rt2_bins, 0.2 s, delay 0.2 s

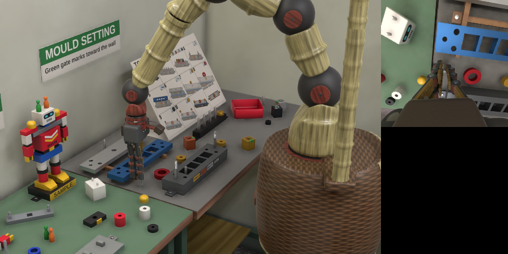R 581 -22 53, 0 0 -100, -20 -98 0, 8. Base. Camera 149 1698 1017, 14 -90 -42, -99 -15 0

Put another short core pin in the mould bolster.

0 105 114 148 128 128 128 241 128 128 128
